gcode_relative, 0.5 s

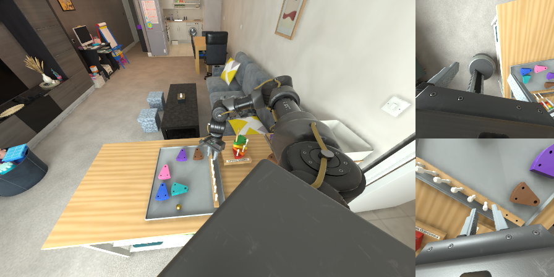R 440 -424 122, -1 17 -98, 100 6 0, 32. L 450 299 429, 0 0 -100, 44 -90 0, 110. Base. Head -45 45. Camera 108 -58 755, 50 -50 -71, -71 -71 0

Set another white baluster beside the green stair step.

T1 G91 G1 X-0.3 Y1.0 Z-18.7
